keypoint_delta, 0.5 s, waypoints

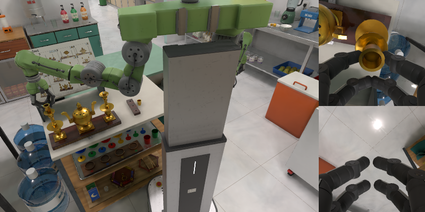R 491 695 1266, 6 97 24, -97 0 23, 3, tips 19 -10 146, 18 10 146, -18 10 147, -18 -10 147. L -610 651 878, 0 100 0, -75 0 -66, 21, tips 19 18 146, 18 -19 146, -18 -5 141, -18 5 141. Base. Camera 901, -2 61 79, 100 3 0

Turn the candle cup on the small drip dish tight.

R500500500505500500496500502t500500500i500500500m500500500r500500500 L520500503507500539492500461t500471485i500539477m500524485r500476484 B500500500
